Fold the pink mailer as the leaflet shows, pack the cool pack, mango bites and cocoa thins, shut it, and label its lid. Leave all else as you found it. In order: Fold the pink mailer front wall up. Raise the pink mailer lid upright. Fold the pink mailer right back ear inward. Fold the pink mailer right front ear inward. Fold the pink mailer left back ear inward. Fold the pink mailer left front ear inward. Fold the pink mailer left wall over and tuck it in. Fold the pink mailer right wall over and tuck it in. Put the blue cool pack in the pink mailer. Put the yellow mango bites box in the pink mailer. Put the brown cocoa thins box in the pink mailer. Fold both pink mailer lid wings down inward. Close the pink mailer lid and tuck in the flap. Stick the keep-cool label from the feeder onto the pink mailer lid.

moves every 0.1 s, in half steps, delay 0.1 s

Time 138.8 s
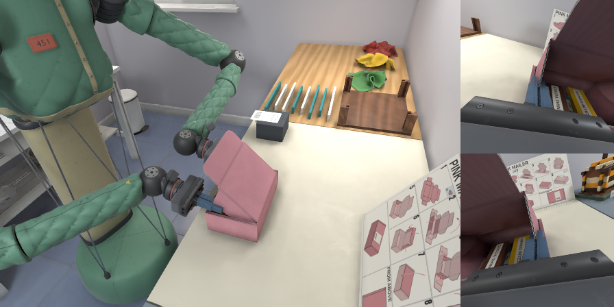C537 R486650389591518463462503408002e328633344 L504649437592518466466498406002e493615572

R498496500500500500520
hold
hold
R496498500
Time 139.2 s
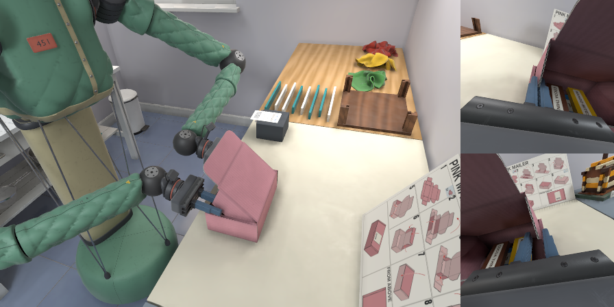C537 R486649389591518463462503407022e328633343 L504649437592518467466498406002e493615572

hold
R496498500 L498498500
R492496502500500502500
R484488504506500516500
R476480507513500534500
R468470507517498550500e535438451
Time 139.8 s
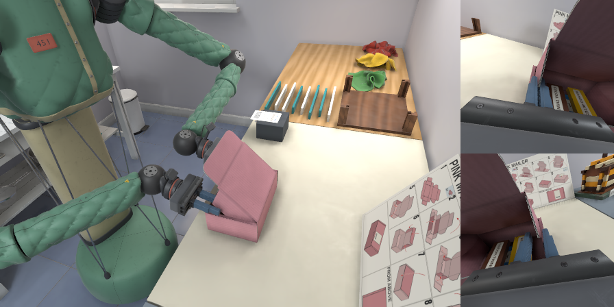C537 R484649390590523464462503408022e328632343 L504649437592518466466498406002e493615572

R460464509516492556504e538420441
R460450497501476552500
R459442481489460544508
R465434469481450537500
